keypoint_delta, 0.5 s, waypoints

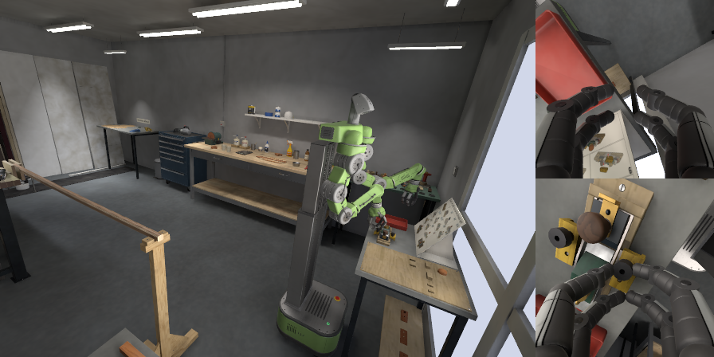R 761 717 1338, 24 97 0, -97 24 8, 18, tips 18 -18 147, 18 15 145, -18 8 143, -18 -7 143. L 1081 631 1581, 0 100 0, 89 0 46, 26, tips 18 21 146, 18 -21 147, -18 -21 147, -18 21 147. Base. Camera 766, 3 32 95, 100 -8 0

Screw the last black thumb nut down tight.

R499500499499495462558486498t500510497i500494499m500499500r500501500 L500500500497500497505500502t500500500i500500500m500500500r500500500 B500500500
